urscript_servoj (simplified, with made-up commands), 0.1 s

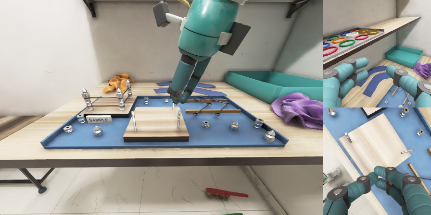R joints 82 45 -52 134 -118 100 -54, 403 -39 119, 33 19 -93, 83 -52 19, 0, tips 0 -6 144, 12 2 146, -12 3 145. L joints 83 77 -10 127 -97 59 -69, 483 113 499, 68 -70 -23, -73 -66 -19, 29, tips 0 24 145, 12 -23 147, -12 -23 147. Torso joints 422. Base. Head -1 28. Camera 193 -1 202, 89 -1 -46, -1 -100 0
right: servoj([1.4384, 0.7869, -0.9142, 2.3334, -2.0646, 1.7366, -0.9392])
right: rq_move(255)
right: set_thumb([0.000, -0.006, 0.144])
right: set_index([0.012, 0.002, 0.146])
right: set_middle([-0.012, 0.003, 0.145])
left: servoj([1.4519, 1.3470, -0.1668, 2.2119, -1.6933, 1.0307, -1.1964])
left: rq_move(196)
left: set_thumb([0.000, 0.024, 0.145])
left: set_index([0.012, -0.023, 0.147])
left: set_middle([-0.012, -0.023, 0.147])
set_torso([0.422])
set_base([0.000, 0.000, 0.0000])
set_head([-0.0126, 0.4809])

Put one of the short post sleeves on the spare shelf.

right: servoj([1.4344, 0.8059, -0.9070, 2.3234, -2.0682, 1.7252, -0.9574])
right: set_thumb([0.000, -0.003, 0.143])
right: set_index([0.012, 0.001, 0.145])
right: set_middle([-0.012, 0.002, 0.145])
left: servoj([1.4529, 1.3464, -0.1682, 2.2119, -1.6941, 1.0311, -1.1958])
left: rq_move(195)
left: set_thumb([0.000, 0.023, 0.146])
left: set_index([0.012, -0.023, 0.146])
left: set_middle([-0.012, -0.023, 0.146])
set_head([-0.0124, 0.4788])
